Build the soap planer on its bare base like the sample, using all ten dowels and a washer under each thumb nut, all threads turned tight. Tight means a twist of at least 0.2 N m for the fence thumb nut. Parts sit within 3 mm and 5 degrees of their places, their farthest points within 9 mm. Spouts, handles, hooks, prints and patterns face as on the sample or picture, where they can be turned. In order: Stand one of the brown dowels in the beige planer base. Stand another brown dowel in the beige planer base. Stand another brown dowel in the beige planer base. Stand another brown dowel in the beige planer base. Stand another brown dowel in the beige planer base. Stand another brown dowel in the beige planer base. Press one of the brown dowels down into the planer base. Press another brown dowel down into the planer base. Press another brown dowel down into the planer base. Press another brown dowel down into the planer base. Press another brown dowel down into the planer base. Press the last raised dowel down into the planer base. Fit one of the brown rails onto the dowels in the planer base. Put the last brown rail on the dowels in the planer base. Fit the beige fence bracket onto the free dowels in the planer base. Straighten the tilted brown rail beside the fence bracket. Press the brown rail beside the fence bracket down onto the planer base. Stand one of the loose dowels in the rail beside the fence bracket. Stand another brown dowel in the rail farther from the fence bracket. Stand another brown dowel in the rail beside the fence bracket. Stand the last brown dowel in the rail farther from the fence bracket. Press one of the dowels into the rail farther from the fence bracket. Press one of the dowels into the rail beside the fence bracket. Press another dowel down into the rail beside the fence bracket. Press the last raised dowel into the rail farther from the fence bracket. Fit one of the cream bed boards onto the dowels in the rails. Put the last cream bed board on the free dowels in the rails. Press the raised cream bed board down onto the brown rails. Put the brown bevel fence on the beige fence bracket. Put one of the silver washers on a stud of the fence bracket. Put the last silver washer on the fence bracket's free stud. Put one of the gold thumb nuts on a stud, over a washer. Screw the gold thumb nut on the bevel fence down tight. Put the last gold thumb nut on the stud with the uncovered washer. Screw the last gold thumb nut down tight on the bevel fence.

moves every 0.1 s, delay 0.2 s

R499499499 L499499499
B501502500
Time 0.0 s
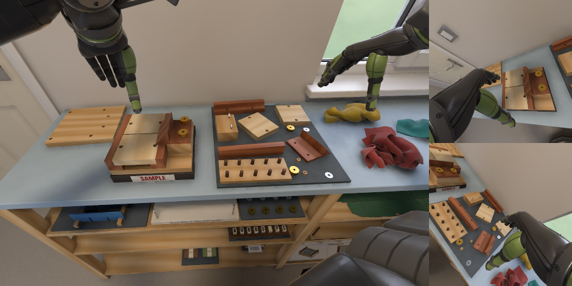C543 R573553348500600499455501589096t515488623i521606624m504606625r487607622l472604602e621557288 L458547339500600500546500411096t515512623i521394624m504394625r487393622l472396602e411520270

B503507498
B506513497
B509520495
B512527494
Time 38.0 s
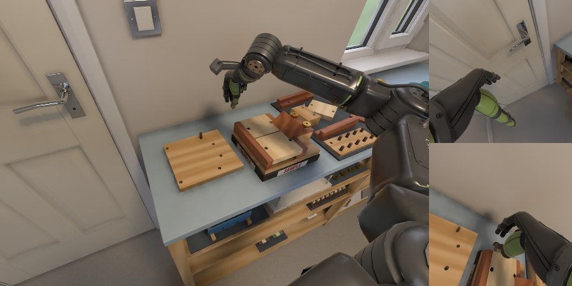C543 R514584389497600507471492595018t515530624i524563625m506564625r490540566l479539560e590553326 L376547295500600500546500411096t515512623i521394624m504394625r487393622l472396602e372539209

B500491450
B500493464
B500497481
hold
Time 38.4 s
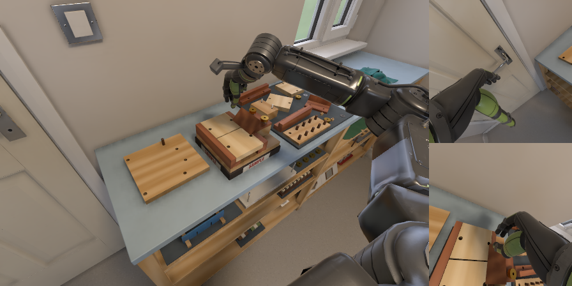C543 R514584389496600507471492595018t515530624i524563625m506564625r490540566l479539560e590553325 L376547294500600500546500411096t515512623i521394624m504394625r487393622l472396602e372539209

hold
hold
hold
hold
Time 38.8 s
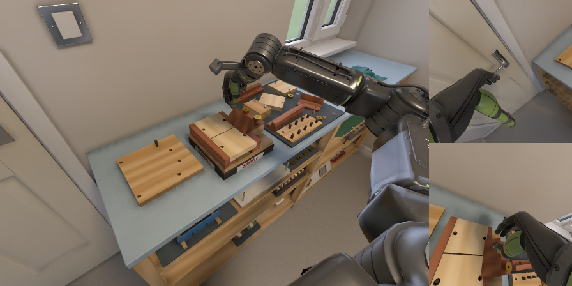C543 R514584389497600507470492595018t515530624i524563625m506564625r490540566l479539560e590553326 L376547295500600500546500411096t515512623i521394624m504394625r487393622l472396602e372539209

R504493499500499500500
R508487499500497500500
R517491499500493500500
R527499499500489500500
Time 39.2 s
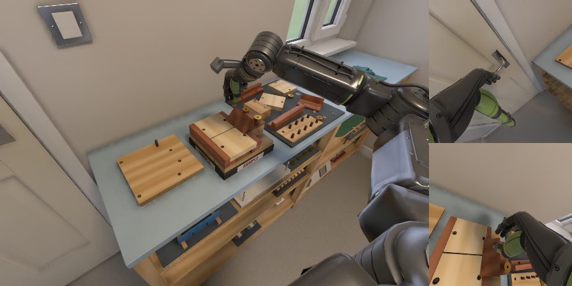C543 R516582389497600507469492595018t515530624i524563625m506564625r490540566l479539560e591552325 L376547295500600500546500411096t515512623i521394624m504394625r487393622l472396602e372539209

R537505499500486500500
R541507499500484500500
R543507499500483500500
R543508499500483499500
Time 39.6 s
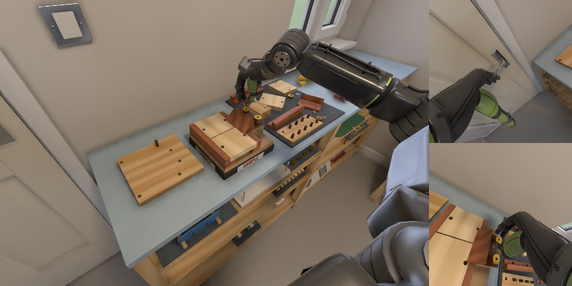C543 R530583389496600506451492587018t515530624i524563625m506564625r490540566l479539560e601553317 L376547295500600500546500411096t515512623i521394624m504394625r487393622l472396602e372539209

R543509500500482499500
R542512500500482499500
R542518499500483499500
R542523498500483500500
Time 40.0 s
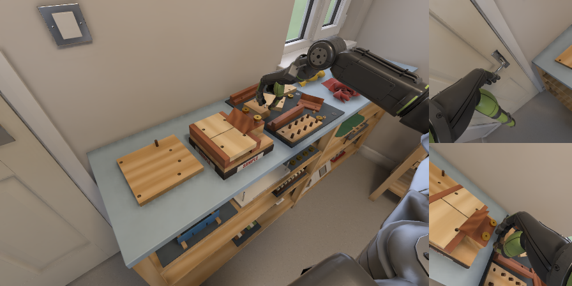C543 R548588389495600505430493571018t515530624i524563625m506564625r490540566l479539560e609554309 L376547295500600500546500411096t515512623i521394624m504394625r487393622l472396602e372539210

R540527499500483500500
R538529499500484499500
R534529499500486499500
R529526499500488499500
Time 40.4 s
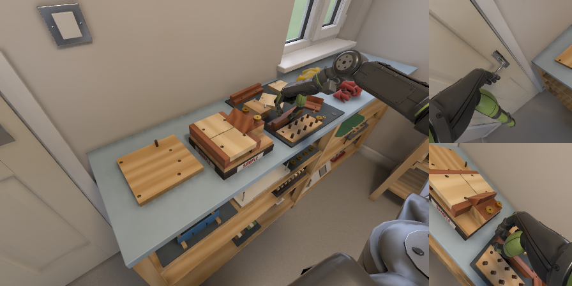C543 R565599389494600503415494552018t515530624i524563625m506564625r490540566l479539560e611555306 L376547295500600500546500411096t515512623i521394624m504394625r487393622l472396602e372539210

R520522499500491499500
R512519499500494499500
R505513499
R501507499
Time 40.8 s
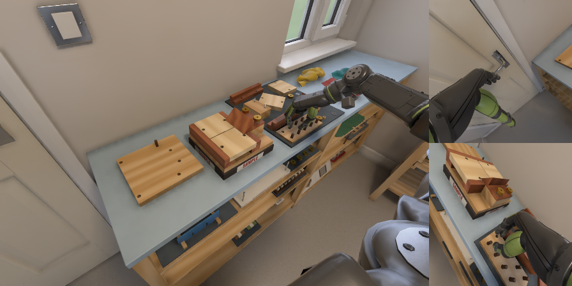C543 R575610389494600502408494540018t515530624i524563625m506564625r490540566l479539560e610557308 L376547295500600500546500411096t515512623i521394624m504394625r487393622l472396602e372539209

R499502499501500500500
hold
hold
hold
